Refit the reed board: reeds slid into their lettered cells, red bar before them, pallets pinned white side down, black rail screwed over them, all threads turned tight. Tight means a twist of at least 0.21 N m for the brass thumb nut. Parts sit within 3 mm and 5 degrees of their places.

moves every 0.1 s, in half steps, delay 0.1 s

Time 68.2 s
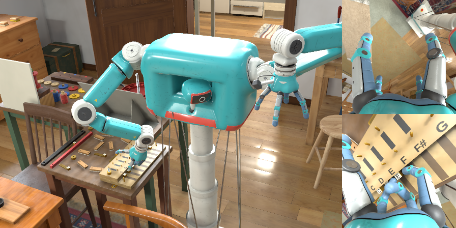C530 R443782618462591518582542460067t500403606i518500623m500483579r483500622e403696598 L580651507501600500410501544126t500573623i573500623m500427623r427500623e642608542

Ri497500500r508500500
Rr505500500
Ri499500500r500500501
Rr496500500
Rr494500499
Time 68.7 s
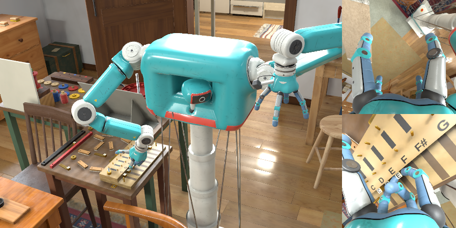C530 R443782618462591518582542460067t500403606i515500623m500483579r488500624e403696598 L580651507501600500410501544126t500573623i573500623m500427623r427500623e642608542

hold
Rr498500500
R500488500
R503464499r500500502
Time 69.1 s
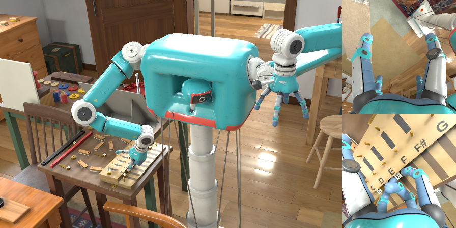C530 R443782618462591519582542460067t500403606i515500623m500483579r485500623e403696598 L580651507501600500410501544126t500573623i573500623m500427623r427500623e642608542

R496442494r501500501
R485430488r501500500
R461438478r501500499
R429466466500504500500e451412506
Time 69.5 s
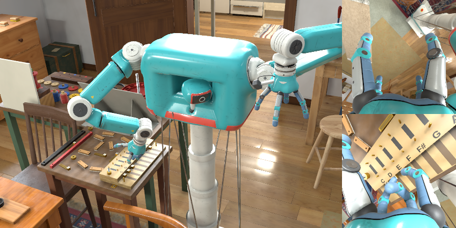C530 R442771617462591518582542460067t500403606i515500623m500483579r484500624e399690597 L580651507501600500410501544126t500573623i573500623m500427623r427500623e642608542

R403490461501508498500
R387500460499510497500e440410561
R378502467499510497500e448418575
R375504477497510497500e461426573
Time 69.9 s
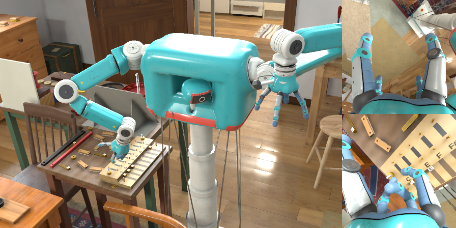C530 R426766610464591520580541457067t500403606i515500623m500483579r485500623e387671603 L580651506501600500410501544126t500573623i573500623m500427623r427500623e642608542

R374504491497512497500e469440587
R375502511499512497500
R377502535498512499500
R386502553496510499500e491460584
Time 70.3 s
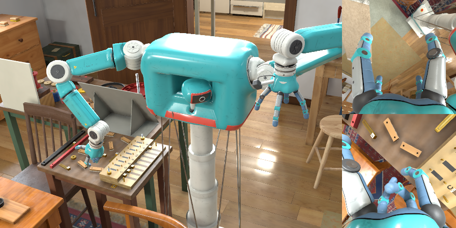C530 R398766606468592521577539450067t500403606i515500623m500483579r485500623e380658621 L580651506501600500410501544126t500573623i573500623m500427623r427500623e642608542

R395504562497510497500e498470582
R405508564499510497500
R424528552498508499500
R453558532
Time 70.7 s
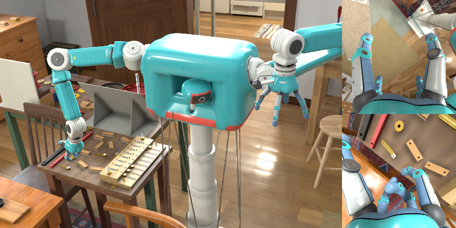C530 R372766619472593522573536442067t500403606i515500623m500483579r485500623e379652636 L580651507501600500410501544126t500573623i573500623m500427623r427500623e642608542

R478570515
R494562506
R499542502
hold
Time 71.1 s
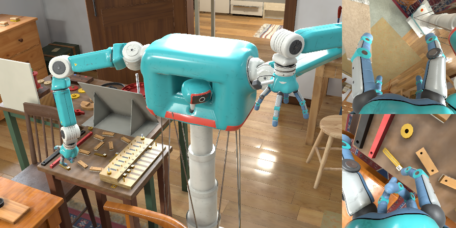C530 R365779624472593522572536441067t500403606i515500623m500483579r485500623e380661633 L580651506501600500410501544126t500573623i573500623m500427623r427500623e642608542

hold
hold
hold
hold
R494514506500498500500
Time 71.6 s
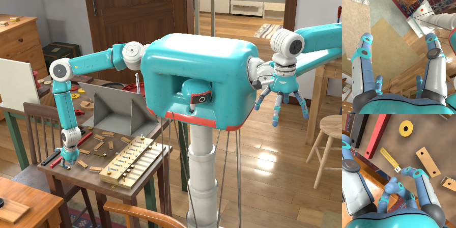C530 R365781624472593522572536441067t500403606i515500623m500483579r485500623e380663633 L580651507501600500410501544126t500573623i573500623m500427623r427500623e642608542

R490526511500496500500
R492532512
R495528507500498500500
R497518501
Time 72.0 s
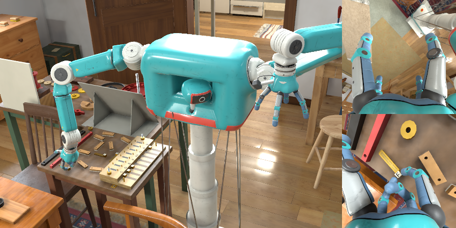C530 R363785625472593522573536442067t500403606i515500623m500483579r485500623e381666632 L580651507501600500410501544126t500573623i573500623m500427623r427500623e642608542

R499506502
hold
hold
Ri491500499r508500500
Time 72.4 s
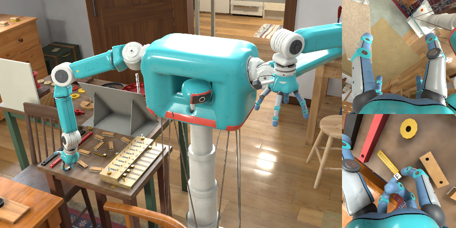C530 R363787626472593522574536442067t500403606i515500623m500483579r485500623e381668632 L580651507501600500410501544126t500573623i573500623m500427623r427500623e642608542

Ri487500495r513500495
Ri486500494r514500494
Ri483500490r517500490
Rr516500491
hold
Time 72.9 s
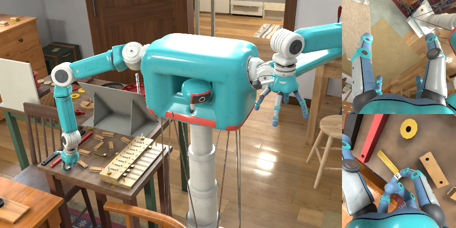C530 R363787626472593522574536442067t500403606i511500623m500483579r488500623e381668632 L580651507501600500410501544126t500573623i573500623m500427623r427500623e642608542

hold
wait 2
R498478499
R500450500
R503422499
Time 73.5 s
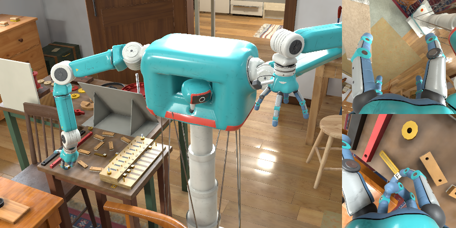C530 R363783625471593522574536442067t500403606i511500623m500483579r488500623e381666632 L580651507501600500410501544126t500573623i573500623m500427623r427500623e642608542

R510410495e494412534
R531424484502498501500
R555452471504496501500
R581480459505496504500
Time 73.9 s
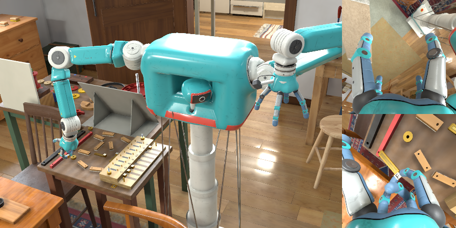C530 R368766623471593522574536443067t500403606i511500623m500483579r488500623e379651638 L580651507501600500410501544126t500573623i573500623m500427623r427500623e642608542

R601496449504494506500
R614502449504492506500
R616502454504494506500e506546428
R622504463504494506500e512552417
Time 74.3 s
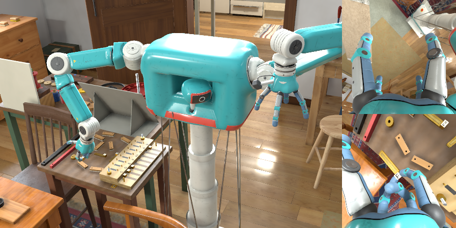C530 R390764613466591523575541448067t500403606i511500623m500483579r488500623e379656631 L580651507501600500410501544126t500573623i573500623m500427623r427500623e642608542

R622502467504492508500
R624502478504492508500
R626502492504492506500
R623502506504494506500
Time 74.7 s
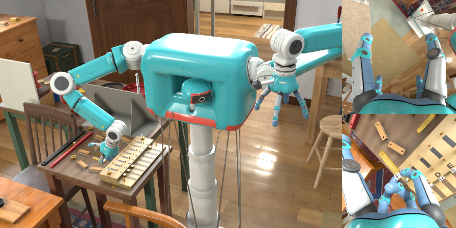C530 R417764606460588524575547454067t500403606i511500623m500483579r488500623e384670612 L580651506501600500410501544126t500573623i573500623m500427623r427500623e642608542

R622502520504494508500e567588430
R622502533506492508500
R619502540504492506500
R609506539502494505500e600576446
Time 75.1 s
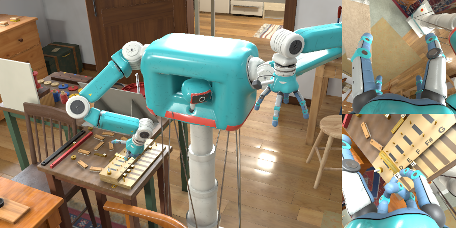C530 R440764610455586525575552459067t500403606i511500623m500483579r488500623e399690598 L580651507501600500410501544126t500573623i573500623m500427623r427500623e642608542

R595516536502496505500e606552436
R564542523e584538462
R538568513502498501500
R516568508
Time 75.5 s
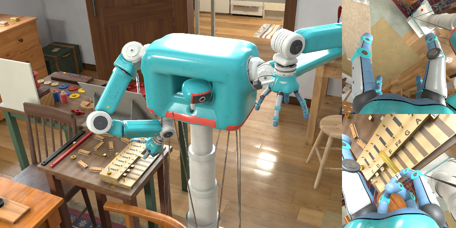C530 R461770617451583524574555462067t500403606i511500623m500483579r488500623e419704588 L580651506501600500410501544126t500573623i573500623m500427623r427500623e642608542

R505552504
R500528500
R500510500
hold
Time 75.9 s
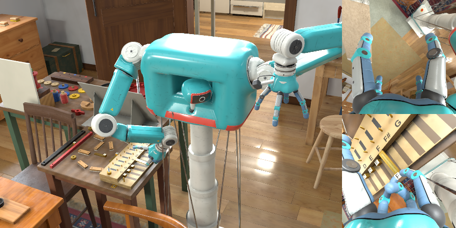C530 R462779618451583524575555463067t500403606i511500623m500483579r488500623e424708590 L580651507501600500410501544126t500573623i573500623m500427623r427500623e642608542

hold
R500508500494500492500
R498514499490500481500
R498518499489500477500
